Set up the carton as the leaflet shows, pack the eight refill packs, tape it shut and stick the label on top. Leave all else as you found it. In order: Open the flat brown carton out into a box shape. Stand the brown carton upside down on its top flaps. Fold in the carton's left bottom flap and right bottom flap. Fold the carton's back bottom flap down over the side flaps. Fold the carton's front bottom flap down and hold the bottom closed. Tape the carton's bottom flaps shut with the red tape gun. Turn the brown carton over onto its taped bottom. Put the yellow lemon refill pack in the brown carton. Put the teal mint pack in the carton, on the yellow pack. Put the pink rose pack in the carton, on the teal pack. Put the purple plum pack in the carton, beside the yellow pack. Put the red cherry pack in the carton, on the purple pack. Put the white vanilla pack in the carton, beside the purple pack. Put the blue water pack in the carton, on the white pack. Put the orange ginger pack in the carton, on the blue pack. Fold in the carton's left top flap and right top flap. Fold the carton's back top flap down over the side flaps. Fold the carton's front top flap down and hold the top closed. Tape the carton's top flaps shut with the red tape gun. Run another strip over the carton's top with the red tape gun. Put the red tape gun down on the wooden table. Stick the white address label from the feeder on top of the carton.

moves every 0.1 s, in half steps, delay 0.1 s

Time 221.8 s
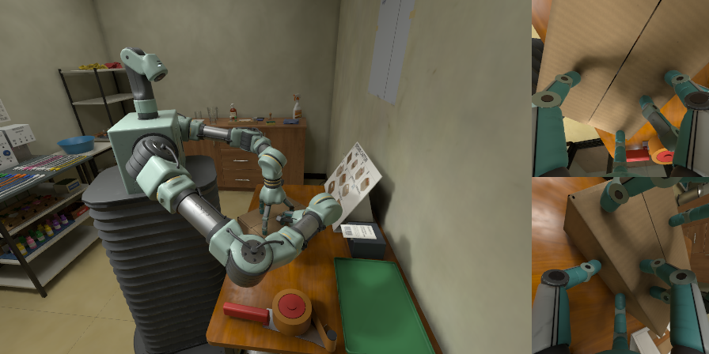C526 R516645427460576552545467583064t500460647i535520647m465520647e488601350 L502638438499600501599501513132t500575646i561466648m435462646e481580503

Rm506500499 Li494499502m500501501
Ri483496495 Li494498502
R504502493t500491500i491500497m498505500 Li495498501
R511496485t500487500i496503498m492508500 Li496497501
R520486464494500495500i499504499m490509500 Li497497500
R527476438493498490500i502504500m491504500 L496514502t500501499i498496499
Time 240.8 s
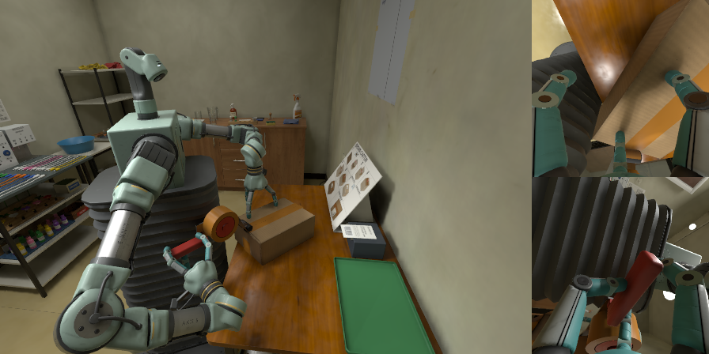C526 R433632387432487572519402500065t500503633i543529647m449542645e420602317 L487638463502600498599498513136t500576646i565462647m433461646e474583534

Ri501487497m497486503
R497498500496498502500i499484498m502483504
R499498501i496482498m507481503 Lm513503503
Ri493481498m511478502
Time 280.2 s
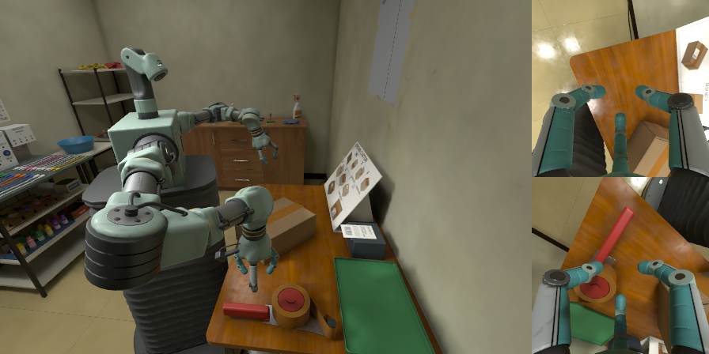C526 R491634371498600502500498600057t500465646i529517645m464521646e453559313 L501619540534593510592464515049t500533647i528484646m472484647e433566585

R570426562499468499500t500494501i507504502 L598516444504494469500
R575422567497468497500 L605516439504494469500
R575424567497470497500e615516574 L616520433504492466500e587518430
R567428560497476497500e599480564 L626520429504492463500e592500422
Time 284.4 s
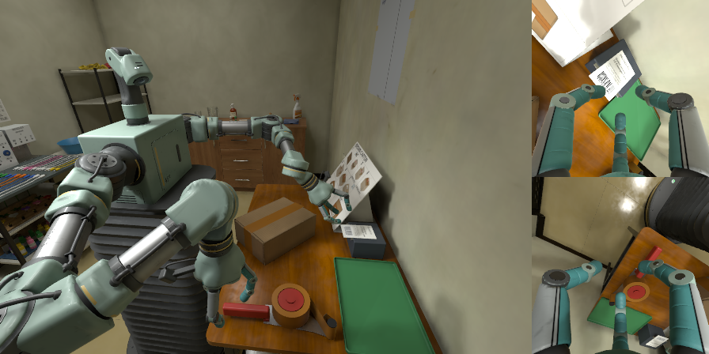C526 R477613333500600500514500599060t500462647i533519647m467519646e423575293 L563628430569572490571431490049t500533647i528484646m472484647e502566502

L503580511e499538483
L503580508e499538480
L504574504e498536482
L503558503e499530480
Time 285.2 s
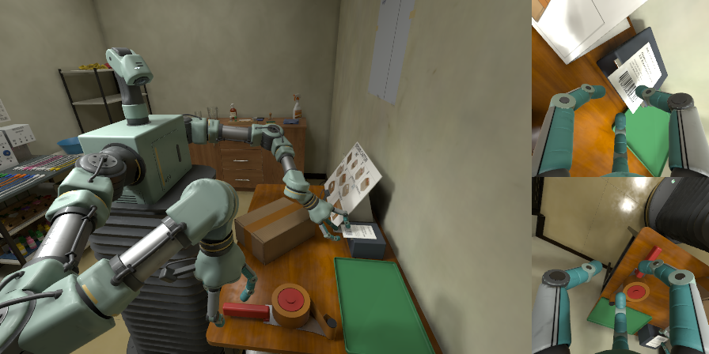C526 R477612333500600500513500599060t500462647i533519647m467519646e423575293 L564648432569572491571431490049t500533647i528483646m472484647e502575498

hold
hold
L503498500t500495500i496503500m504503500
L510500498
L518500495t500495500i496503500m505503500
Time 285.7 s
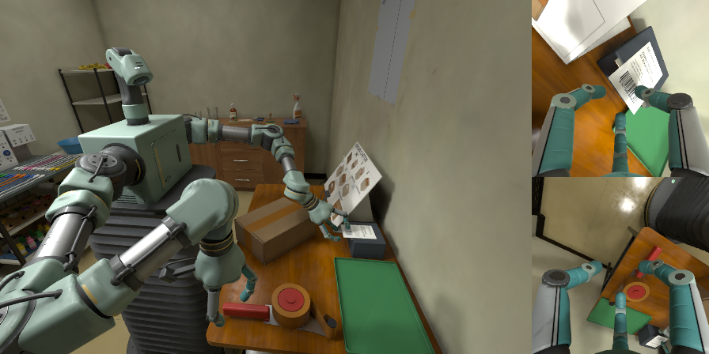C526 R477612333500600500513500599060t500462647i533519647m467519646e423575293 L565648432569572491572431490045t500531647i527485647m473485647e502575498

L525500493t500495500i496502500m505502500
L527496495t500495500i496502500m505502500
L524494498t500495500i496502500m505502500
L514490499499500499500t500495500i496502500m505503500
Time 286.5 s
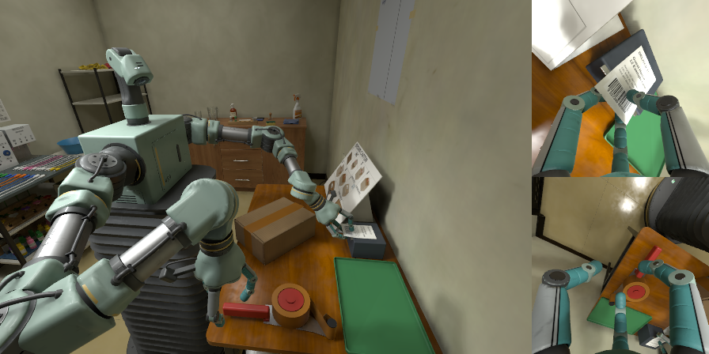C526 R477612333500600500513500599060t500462647i533519647m467519646e423575293 L570647430569572491571431491022t500518647i517490647m484491647e502576495

L494488503t500495500i496503500m505503500
L496488504t500495500i495502500m505503500
L497488503t500495500i495502500m505503500
L497488503t500495500i495502500m505503500
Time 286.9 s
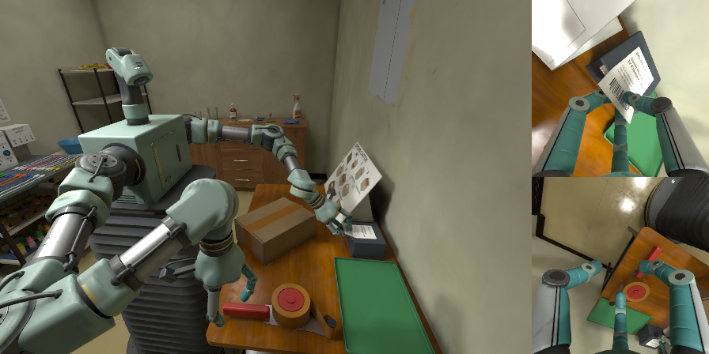C526 R477612333500600500513500599060t500462647i533519647m467519646e423575293 L570645430569572491571430491009t500512647i513493647m490494647e502575495

L499488501t500495500i495503500m505503500
L499488501t500500499i495503500m501501499
L500488503t500501499i495503499
Lt500493497i494504496m509505495
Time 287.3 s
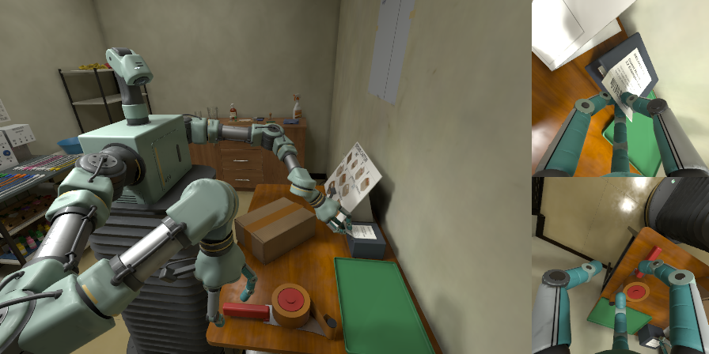C526 R477612333500600500513500599060t500462647i533519647m467519646e423575293 L570644430569572491571430491003t500510647i508495647m492495648e502574496

L499490501t500482491i482510486m521512486
L496484502t500474484i472516475m531518475
L493472502t500472481i469518472m532519470
L493452502
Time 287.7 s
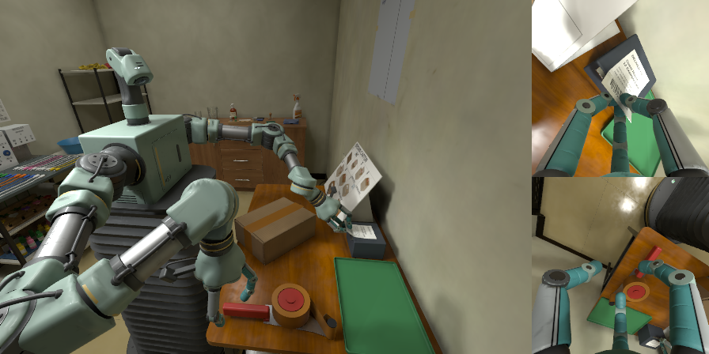C526 R477613333500600500513500599060t500462647i533519647m467519646e423575293 L570643430569572491571430491000t500507646i506497646m496497646e503573496

L494434503t500474482
L500424503
L501426501
L501446501
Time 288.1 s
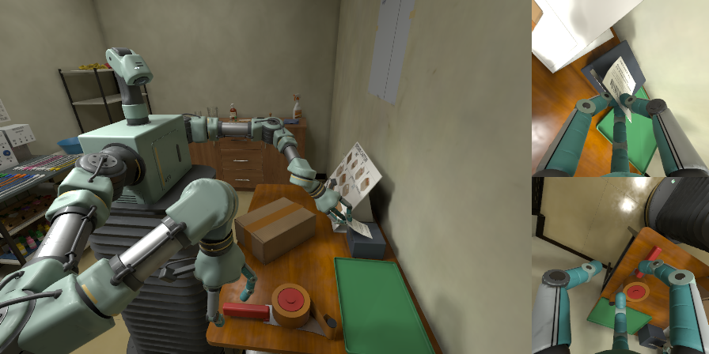C526 R477612333500600500513500599060t500462647i533519647m467519646e423575293 L570632431569572491571430491000t500507646i506496646m496496646e503566498

hold
hold
hold
hold
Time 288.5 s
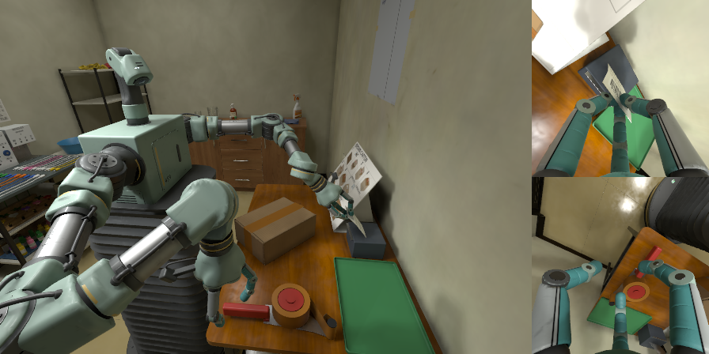C526 R477612333500600500513500599060t500462647i533519647m467519646e423575293 L570628430569572491571430491000t500507646i506496646m496496646e503564498

R509498508508486500500t500508500i493496500m507496500 L473488488500496506500e502484486
R520500513517468499500t500512500i490494500m510494500 L442480471499492513500e502468472
R536504520530448500500t500512500i489494500m510494500 L403468448498488520500
R546508524538434497500t500512500i489494500m510494500 L376460434498484526500
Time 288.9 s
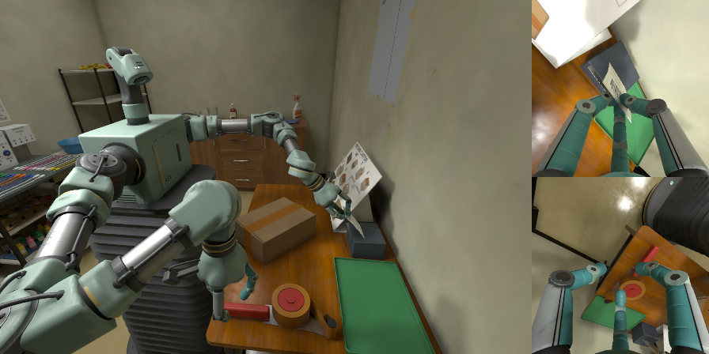C526 R479613334499600505504495600043t500471647i526515647m474515647e424575293 L565627428567574492574433493000t500507646i506496646m496496646e503562497

R555508526544424494500t500511500i489494500m510494500 L359456426498482531500
R559508528546420488500t500504498i495497498m505497498 L348452422500480533500
R562510530549420483500t500512495i484491492m516491492 L346452419498480534500
R561510532550422478500t500502499i497498499m502499499 L344452421500480533500
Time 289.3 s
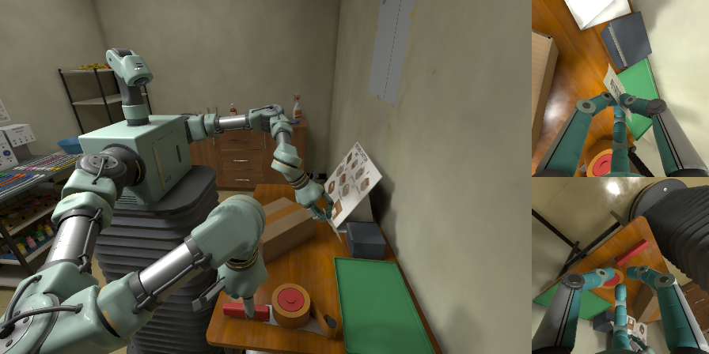C526 R489615339495595530460470587016t500483645i513508644m486508644e429579296 L541620415553585498585447502000t500507646i506496646m496496646e503551484

R561510532551424474500t500510496i488493494m512493494 L346452419501478534500
R559510530551426468500t500515492i482489487m518489488 L346452419503478532500
R561510529552428464500t500497502i502501502m497501502 L351454422501480528500
R559510530554432460500t500497502i501501502m498502502 L361458429501484523500
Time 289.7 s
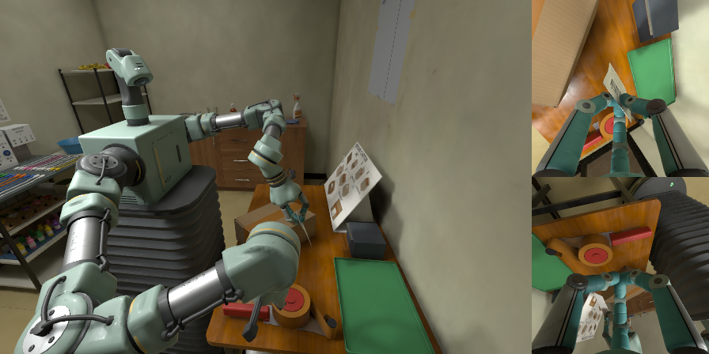C526 R497616344491586551429459557000t500492642i505502641m494503641e434582298 L519614404540592503591460511000t500507646i506497646m496496646e501546473

R561510532552436456500t500493504i508506505m493505505 L388466445501490517500i470517473
R562512533549444456500t500499501i501501501m500501501 L418474462
R562512533541454462500t500497502i506504503m496503503 L451484479
R558510532530468471500
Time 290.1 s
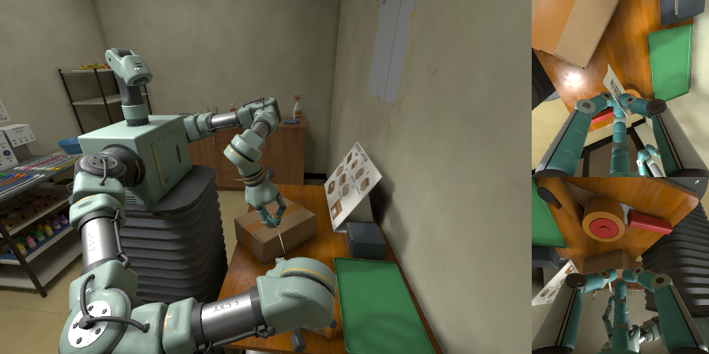C526 R507618348488571570407467517009t500486645i510506645m489506645e443586304 L502609395531595505594468516000t500507646i506496646m496496646e497543461

R539504525518480481500
R519500515
hold
hold
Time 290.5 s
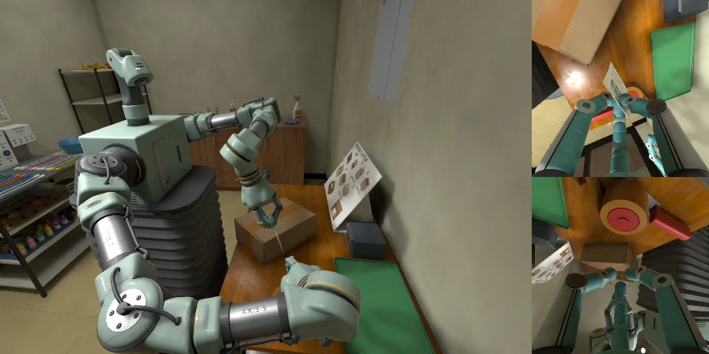C526 R513619352487564575403476503015t500484646i514508646m487508646e451587309 L500609394530595505594469516000t500507646i506496646m496496646e497542459

hold
hold
B500501503
B499502514
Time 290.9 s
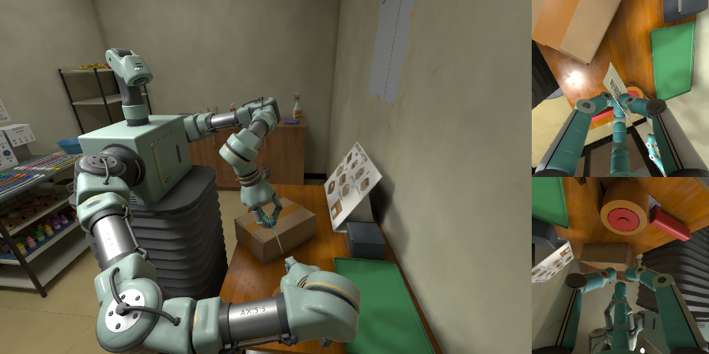C526 R513619352487564575403476503015t500484646i514508647m487508646e450587309 L500609394531595505594469516000t500507646i506496646m496496646e497542459

B499505529
B498507545
B498510558
B497511569
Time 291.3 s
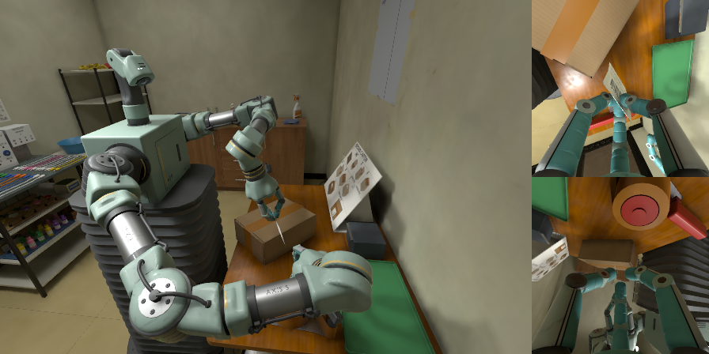C526 R522619368478564574403476492015t500484646i514508647m487508646e464587319 L504609409530595509591469527000t500507646i506496646m496496646e493542474

B496512575
B496512577
B496512576
B497512572
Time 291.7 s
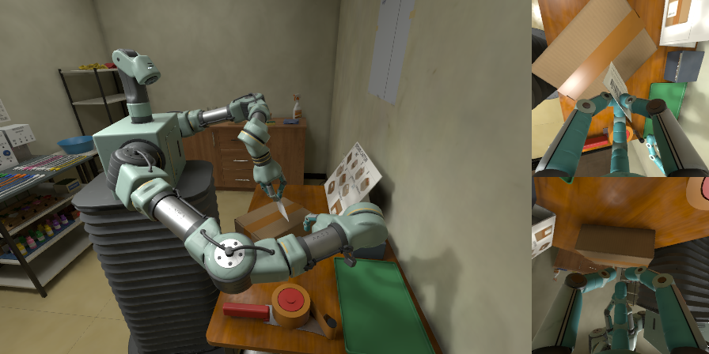C526 R531619398465564568406476474015t500484646i514508647m487508646e481587335 L506609434528595514585469543000t500507646i506496646m496496646e485542492

B497510563
B498508551
B498506537
B499504521
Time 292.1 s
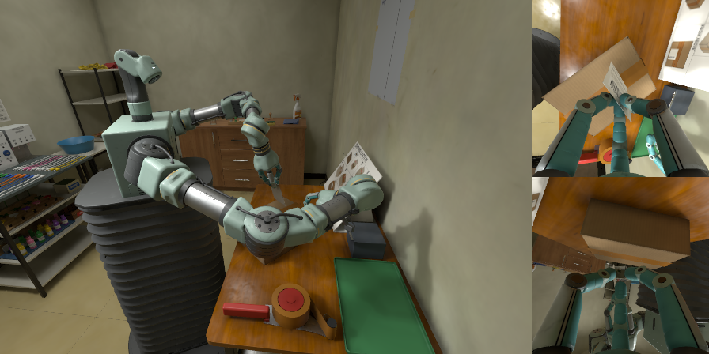C526 R535619425454564561412476459015t500484646i514508647m487508646e497587356 L504609456525595518576469557000t500507646i506496646m496496646e473542511

hold
hold
hold
hold
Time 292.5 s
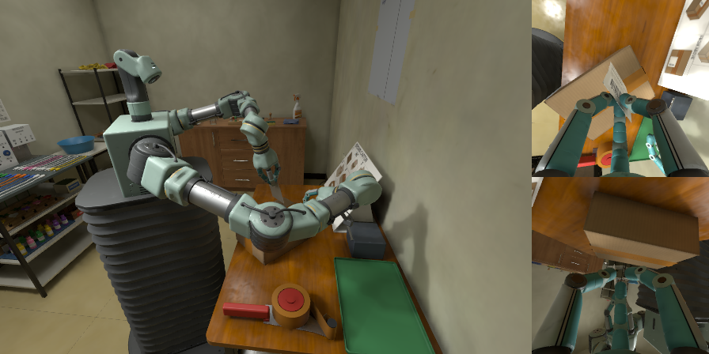C526 R535619428453564560413476457015t500484646i514508647m487508646e499587361 L503609459524595519575469558000t500507646i506496646m496496646e470542515

hold
hold
hold
hold
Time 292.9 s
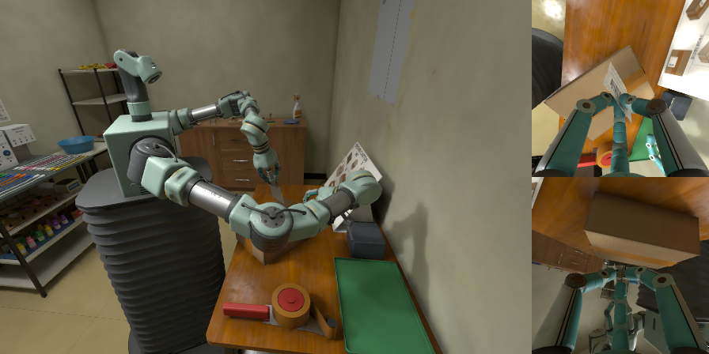C526 R535619429453564560413476457015t500484646i514508647m487508646e499587361 L503609459524595519575469558000t500507646i506496646m496496646e470542515

R492504517 L491514497
R484510537 L486530495
R474520563 L478548491
R468526579 L474556487
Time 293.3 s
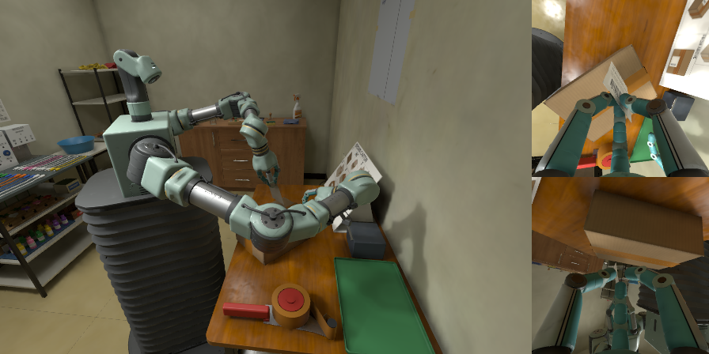C526 R533621432453564560413476457015t500484646i514508647m487508646e499589363 L502612458524595519575469558000t500507646i506496646m496496646e470545515

R457530588 L470558483
R448532588 L467556480
R435530585 L467554477
R425530581 L467550477
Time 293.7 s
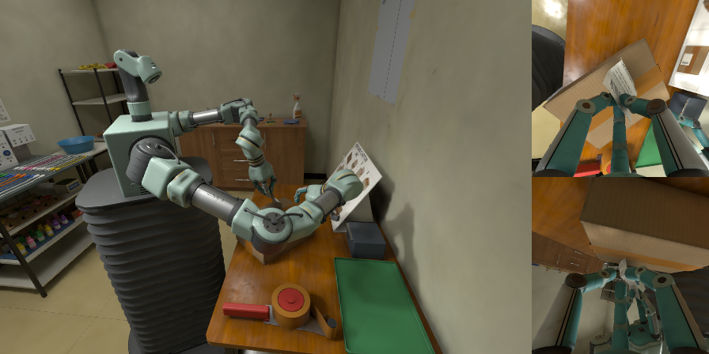C526 R528625444453565560413476457015t500484646i514508647m487508646e499594366 L498621456524595519575469558000t500506646i506496646m497496646e471550513

R417528578 L468546479
R415528574 L470542480
R420528568 L474538484
R431528559 L480534487
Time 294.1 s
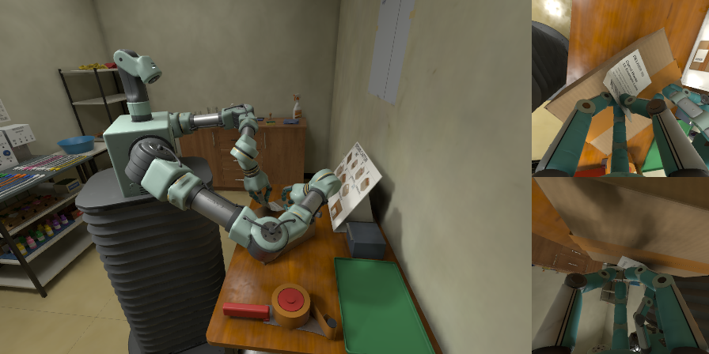C526 R515630457453565560413476457015t500484646i514508647m487508646e497602369 L494628452524595519575469558000t500506646i506496646m497496646e472555509

R449528543 L484528491
R466526528e482526519 L487520493
R481522515 L491512495
R489516506
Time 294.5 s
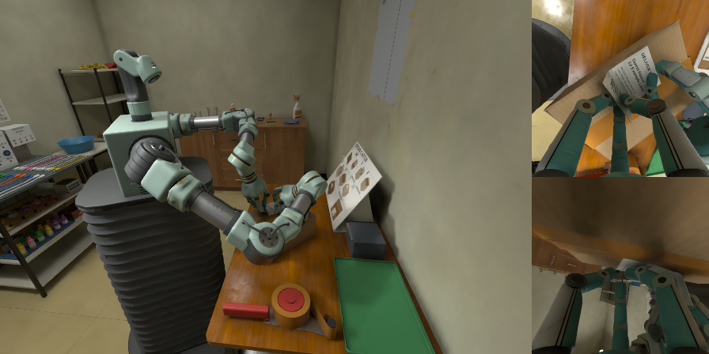C526 R508635463453564560413476457015t500484646i514508647m487508646e494608372 L491633451524595519575469558000t500506646i506496646m497496646e473559507

hold
R496508502
hold
Ri505499502
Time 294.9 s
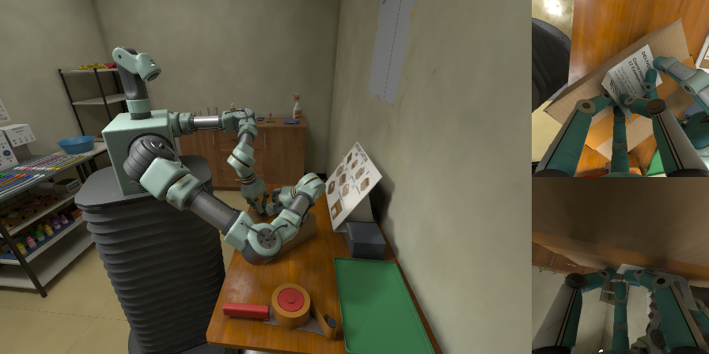C526 R507637464453564560413476457013t500484646i510509645m487508646e493610373 L491634450525595519575469558000t500506646i506496646m497496646e473559507

Ri507498502
Ri508498503
R497502500i509498503 L496498502499500501500t500486492i483510488m517511487
Ri510498503 L497498503496500504500t500499500i499500500m501500500
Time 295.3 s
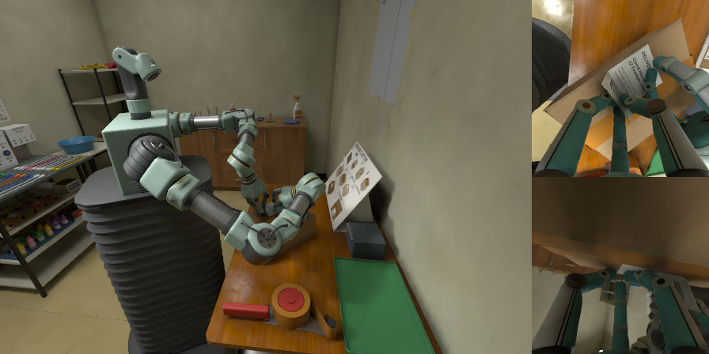C526 R507637464453564560413476457013t500484646i509509645m487508646e493610373 L491634450525595519575469558000t500506646i506496646m496496646e473559507

Ri511498503 L499498501492500509500t500501500i501499500m499499500
L500498503489500515500t500503500i502499500m498499500
Ri512498504 L500500503488500516500t500503499i502499499m497499499
Ri513498504 L501500501487500517500t500508499i506497499m491496499
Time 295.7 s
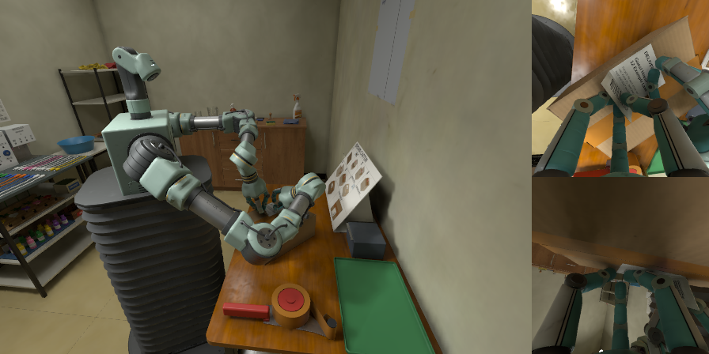C526 R507637464453564560413476457013t500484646i510508645m487508646e493610373 L491634451518597515577477560003t500510646i509494647m495495646e473561510

Ri514498504 L501500501484500518500t500516500i513493500m481491500
L501500501484500518500t500521501i518490501m470486500
Ri515497504 L503498500484500518500m468486500
L503498500484500518500i509495500m471488499
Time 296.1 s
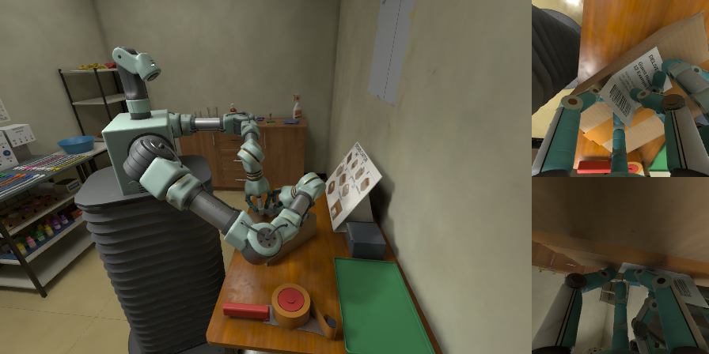C526 R507636464453564560413476457014t500484646i511508646m487508646e493609373 L491635451510599508578488561035t500528647i523487647m481487644e472564514

Ri515497504 L500500500485500519500m485494500
L500502503485500519500m503502502
Ri516498504 L499502504487500517500t500501500m510505503
L500504503488500516500m510505502
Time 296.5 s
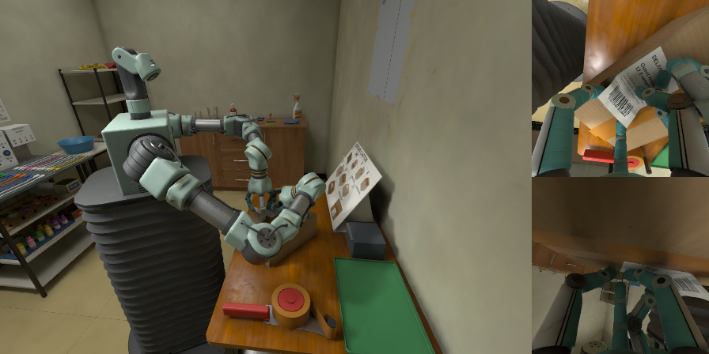C526 R507636464453564560413476457014t500484646i512508646m486507646e493609373 L491635450500600500579500561056t500532647i528483647m463480646e471567517

Ri517497504 L499506501489500512500
L497510500492500509500m503501500
L494512500495500506500
Ri517497504 L493510499
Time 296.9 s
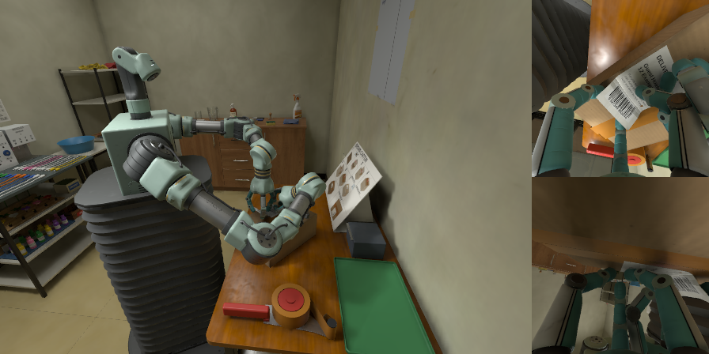C526 R507636464453564560413476457014t500484646i512508646m486507646e493609373 L491636450493600494579509561050t500533647i528483647m471484647e471571519

Ri518497505m499501501 L490506496t500501500
L487502493
L481498488
Ri518498504 L474496484
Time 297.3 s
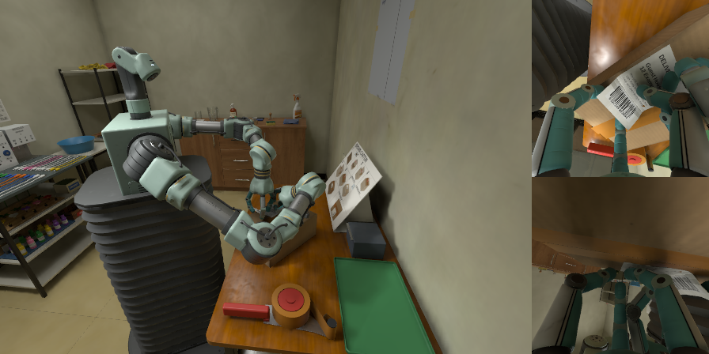C526 R507636464453564560413476457015t500484646i513508646m486508647e493609373 L490636450493600494579509561052t500535646i528483647m471483647e471571519

Rm501500499 L470496480t500497499i496503499m505503499
Ri519498504 L468496479t500493498i490506497m510506497
L470498480t500490497i487507495m513507495
L475502483t500501501i504498501m496498501
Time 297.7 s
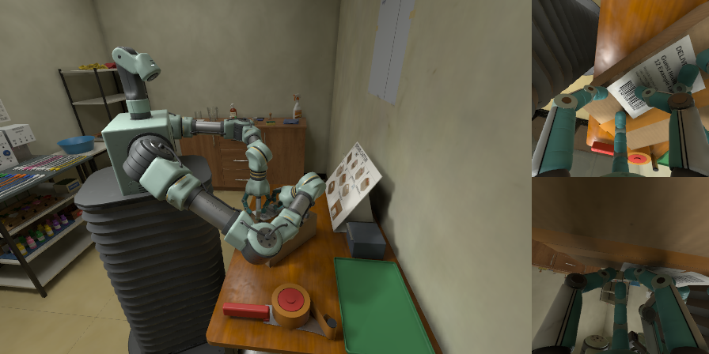C526 R507636464453564560413476457015t500484646i513508646m487508646e493609373 L486636446492599494579510561034t500528645i520488644m479488644e471572517

L481506488t500505502
Ri520498504 L487508493
L491508497
Lt500502501
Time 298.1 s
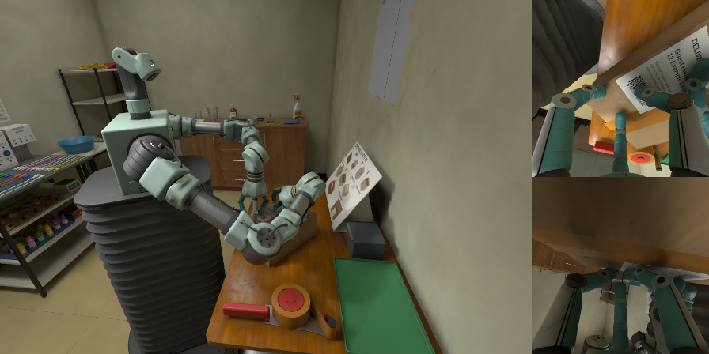C526 R507636464453564560413476457015t500484646i513508646m487508646e493609373 L484637444493600494579510561048t500532646i528484646m472484647e471572516

hold
hold
R499494501t500491500i528503503m492504500 L496494499t500511501i508495500m492495500
R500478500t500483500i538509500m485508500 L496478502t500521501i514492500m486492500
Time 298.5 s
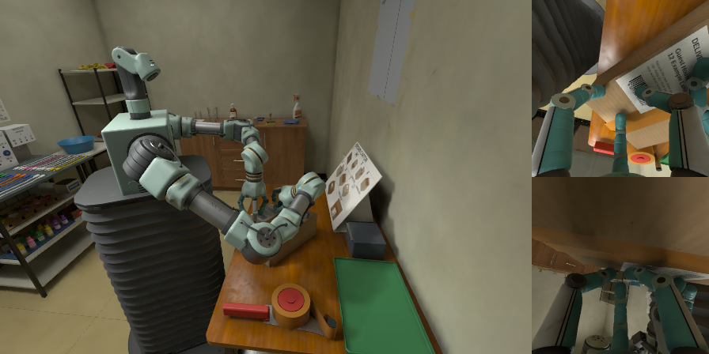C526 R507636464453564560413476457015t500484646i513508646m486508646e493609373 L483637444493600494579509561050t500532646i529484646m471484647e471572516

R505458491t500484500i541511499m485508500 L492456512t500524500
R513446477t500490500i538512499 L485440525t500514500
R528440458i529509498 L472434545t500500499
R542438440i517504498 L460438564t500495500
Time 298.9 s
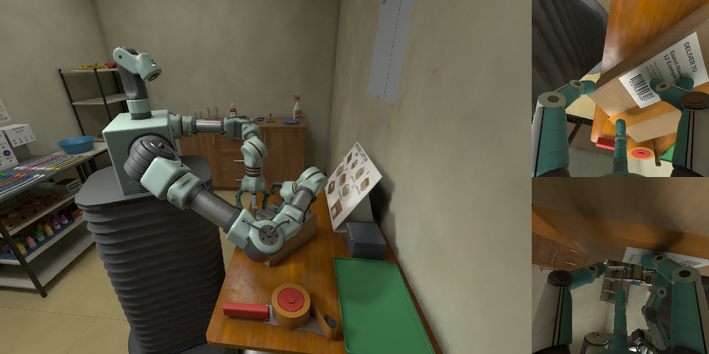C526 R509630462453564560413476457061t500467647i547518646m472516646e494607372 L482631446492599494579510561084t500555647i541476647m458476647e471569517

R554438427i492501501 L451440583t500495500
R561442420i478496502 L447444593
R563446417i476496501 L444446595
R562448418i483497500 L445450594t500499500
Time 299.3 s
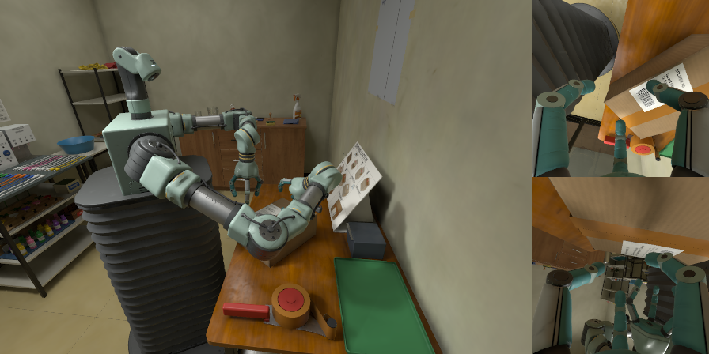C526 R517621451453564560413476457060t500466647i542519647m471517646e496599367 L475622458492599493579510561082t500550647i542476646m458476647e468563530

R554454427i491499500 L451456583
R543462442 L459464568e467488565
R526474464e508472497 L472476545e478494542
Re506488503
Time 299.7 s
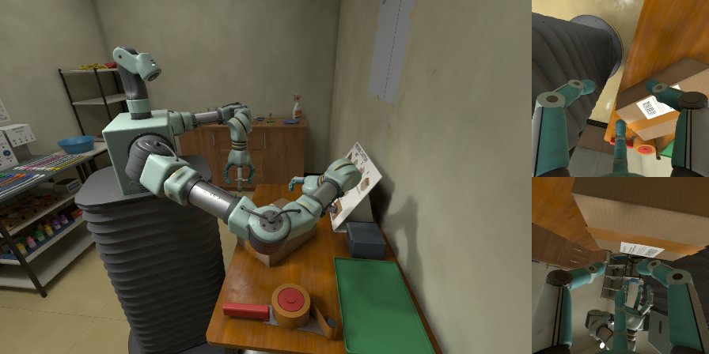C526 R526614440453564561413476457052t500466647i530517647m471517646e498590362 L468615471492599493579510561081t500549647i542476646m458476647e462559543

hold
R499496499
hold
hold
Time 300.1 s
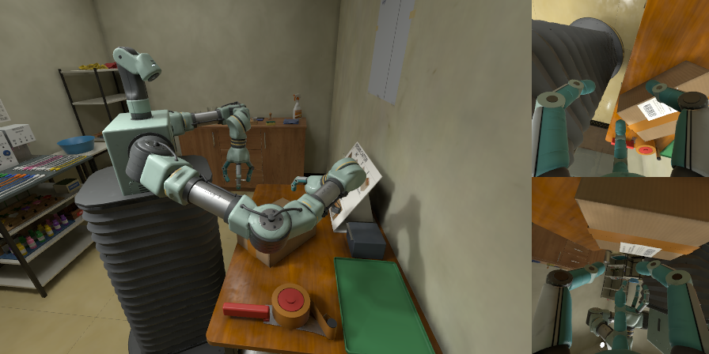C526 R527614438453564560413476457052t500466647i530517647m471517646e499588362 L467614473492599493579510561081t500549647i542476646m458476647e461559546

hold
hold
hold
hold
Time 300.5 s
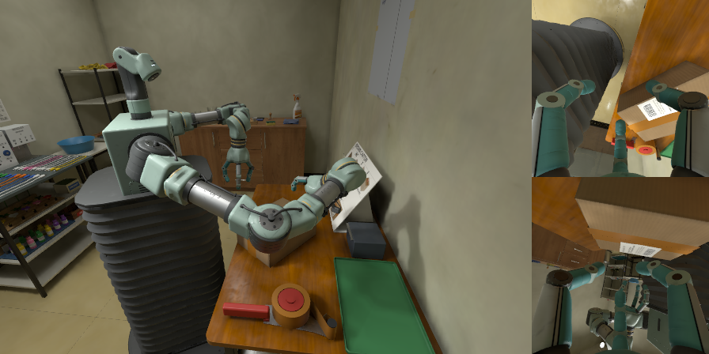C526 R527614438453564560413476457052t500466647i530517647m471517646e499588362 L467614473492599494579510561081t500549647i542476646m458476647e461559546

hold
hold
hold
hold
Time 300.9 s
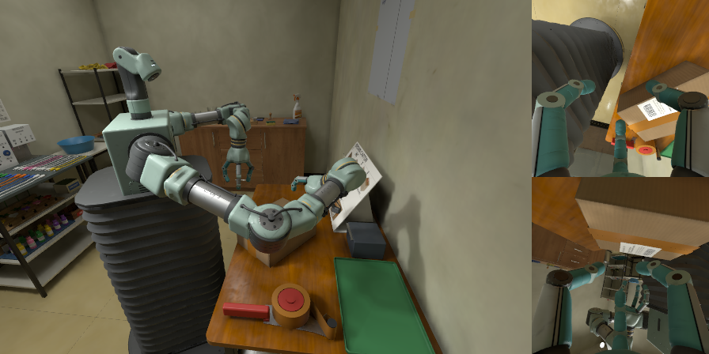C526 R527614438453564560413476457052t500466647i530517647m471517646e499588362 L467614473492599494579510561081t500549647i542476646m458476647e461559546

done
